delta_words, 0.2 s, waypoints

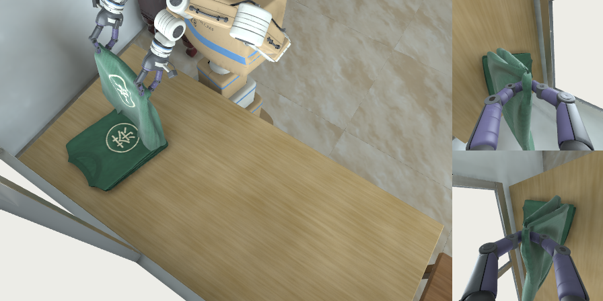R -413 931 767, -44 80 -41, 58 60 55, 3, tips 0 -12 144, 0 8 144. L -254 932 602, -44 80 -42, -57 -60 -55, 2, tips 0 10 144, 0 -9 145. Base. Camera 2117, 1 92 39, 100 -1 0

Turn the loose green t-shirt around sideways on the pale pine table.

R right 9 away 8 tipaway 1 tipright 1 close 3t500520489i500472483 L right 10 away 8 tipaway 0 close 2t500480489i500530482 B500500500
